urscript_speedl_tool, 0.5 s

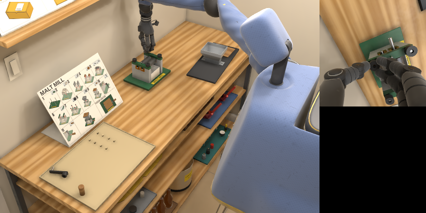R -72 1145 1977, -1 100 0, 51 1 -86, 12, tips 0 -17 176, 15 17 177, -15 16 177. Base. Camera 1297, 0 63 78, 100 -1 0

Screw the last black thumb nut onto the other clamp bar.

speedl(in_tool([0.006, 0.002, 0.000, 0.00, 0.00, 1.81]), a=5)
rq_move(254)
set_thumb([0.000, 0.000, 0.000])
set_index([0.000, 0.000, 0.000])
set_middle([0.000, 0.000, 0.000])
set_base([0.000, 0.000, 0.000])
